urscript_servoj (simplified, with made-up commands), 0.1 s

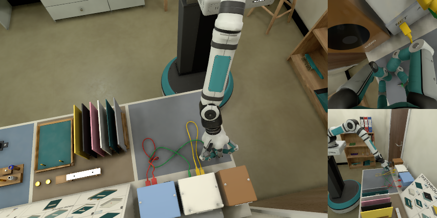R joints 21 61 86 86 19 77, 745 -174 50, 57 13 -81, -82 0 -57, 31, tips 0 21 118, 26 -8 108, 14 20 147, -14 20 146, -26 -8 108. Torso joints 733. Base. Camera 867 -400 927, -40 4 -91, 19 98 -4
servoj([0.3679, 1.0715, 1.5032, 1.4946, 0.3372, 1.3398])
rq_move(206)
set_thumb([0.000, 0.021, 0.118])
set_index([0.026, -0.008, 0.108])
set_middle([0.014, 0.020, 0.147])
set_ring([-0.014, 0.020, 0.146])
set_little([-0.026, -0.008, 0.108])
set_torso([0.733])
set_base([0.000, 0.000, 0.0000])

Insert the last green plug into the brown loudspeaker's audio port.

servoj([0.3965, 1.0752, 1.4837, 1.3356, 0.4085, 1.3549])
rq_move(205)
set_index([0.026, -0.008, 0.109])
set_middle([0.014, 0.019, 0.146])
set_ring([-0.015, 0.020, 0.146])
set_base([0.000, 0.000, 0.0001])
